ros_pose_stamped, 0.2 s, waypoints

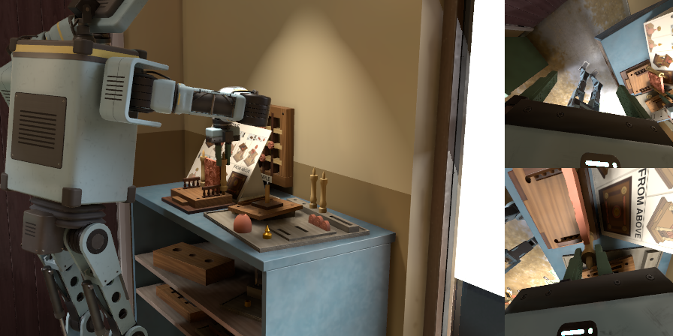R 447 -184 159, 0 -1 -100, 94 -35 1, 23. L 333 294 422, 0 0 -100, 46 -89 0, 110. Base. Camera -1262 -1600 610, 78 59 -21, 60 -80 0
right_pose: {position: {x: 0.4466, y: -0.1843, z: 0.1585}, orientation: {x: 0.820, y: 0.572, z: -0.001, w: 0.004}}
right_gripper: {position: 0.0230}
left_pose: {position: {x: 0.3330, y: 0.2937, z: 0.4218}, orientation: {x: 0.971, y: 0.237, z: 0.001, w: 0.002}}
left_gripper: {position: 0.1100}
base: {forward: 0.0000, left: 0.0000, turn_left: 0.000}

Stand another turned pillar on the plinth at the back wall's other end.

right_pose: {position: {x: 0.4458, y: -0.1849, z: 0.1465}, orientation: {x: 0.823, y: 0.568, z: 0.000, w: 0.005}}
right_gripper: {position: 0.0000}
left_pose: {position: {x: 0.3341, y: 0.2934, z: 0.4216}, orientation: {x: 0.971, y: 0.237, z: 0.000, w: 0.002}}
base: {forward: 0.0001, left: 0.0002, turn_left: 0.000}
